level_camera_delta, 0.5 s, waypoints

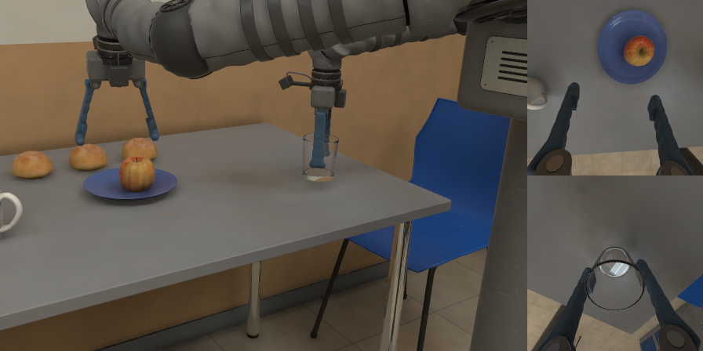R 144 404 1296, 0 100 0, 24 0 97, 77. L -268 322 1115, -6 99 16, 94 0 35, 124. Camera 479, 1 33 94, 100 -4 0

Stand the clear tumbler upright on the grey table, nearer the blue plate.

R383481416500500500491 L500500500
